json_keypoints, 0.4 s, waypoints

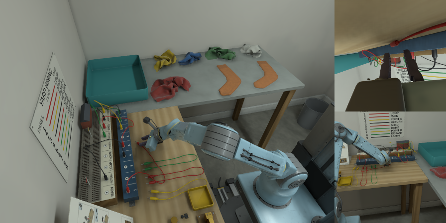R 605 -326 36, 75 -33 -58, 40 91 0, 27. Base. Camera 624 349 865, -14 -71 -69, -98 20 0
{"arm": {"points": [515.3, -286.2, 105.2, 595.4, -347.4, 35.9, 614.5, -304.2, 35.9]}, "base": [0.0, 0.0, 0.000]}

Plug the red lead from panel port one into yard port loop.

{"arm": {"points": [529.7, -292.5, 82.7, 610.4, -353.7, 14.2, 629.5, -310.5, 14.3]}, "base": [0.0, 0.1, 0.000]}
